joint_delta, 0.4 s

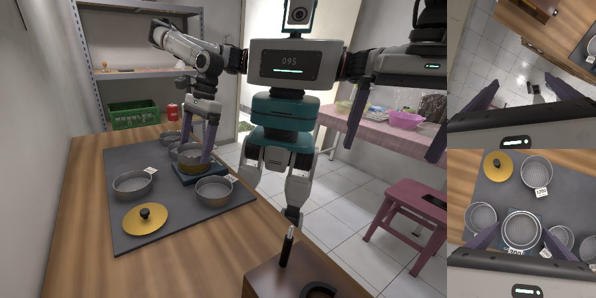R joints 113 42 -116 113 -92 77 -81, 473 -214 88, 22 -12 -97, -50 -86 0, 116. L joints 115 42 -101 85 -72 98 -137, 505 246 212, 0 0 -100, 0 -100 0, 128. Torso joints 349. Base. Camera 955 74 384, -83 -32 -46, -37 93 2

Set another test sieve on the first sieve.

R521495521489530525481500 B500500500
